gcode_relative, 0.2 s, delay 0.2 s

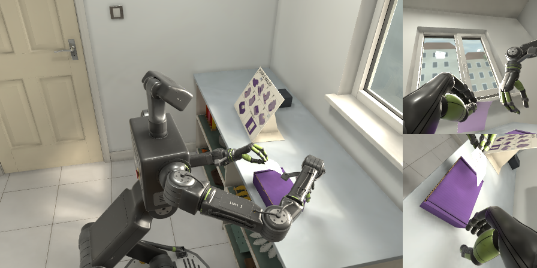R 572 -184 892, 18 -26 -95, 21 95 -22, 31, tips 15 24 124, 21 70 125, 4 70 125, -12 71 122, -28 73 109. L 487 32 931, 65 -72 -24, -36 -2 -93, 0, tips 16 -41 124, 22 -52 125, 4 -52 125, -12 -50 121, -27 -49 109. Base. Camera -153 -1044 1905, 25 79 -56, 95 -30 1

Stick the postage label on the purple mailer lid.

T1 G91 G1 X0.3 Y-0.6 Z-0.5 A0.0 B0.0 C0.0 S31.1
T2 G91 G1 X4.5 Y-24.3 Z-2.1 A-1.8 B0.1 C0.1 S0.0
